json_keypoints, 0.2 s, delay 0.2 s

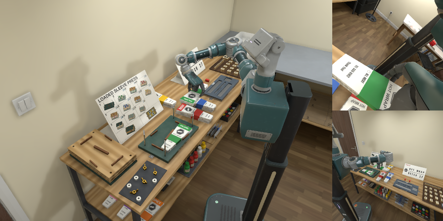R 367 -342 195, 0 1 -100, -94 34 0, 66, tips 15 6 125, 24 86 125, 6 88 125, -10 43 56, -22 42 51. Base. Camera 216 963 1062, 20 -76 -61, -97 -25 0
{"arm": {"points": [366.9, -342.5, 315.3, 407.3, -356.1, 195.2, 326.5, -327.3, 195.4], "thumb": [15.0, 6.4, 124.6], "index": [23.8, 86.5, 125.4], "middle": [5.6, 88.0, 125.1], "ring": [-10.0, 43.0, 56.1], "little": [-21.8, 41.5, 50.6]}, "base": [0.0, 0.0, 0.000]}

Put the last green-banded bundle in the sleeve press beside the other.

{"arm": {"points": [366.4, -342.8, 315.7, 399.9, -353.8, 195.7, 333.1, -330.0, 195.8], "thumb": [16.0, 31.2, 122.2], "index": [23.4, 75.3, 125.2], "middle": [6.1, 75.1, 123.1], "ring": [-10.2, 42.9, 55.9], "little": [-21.4, 41.5, 50.6]}, "base": [35.8, 99.9, 0.002]}
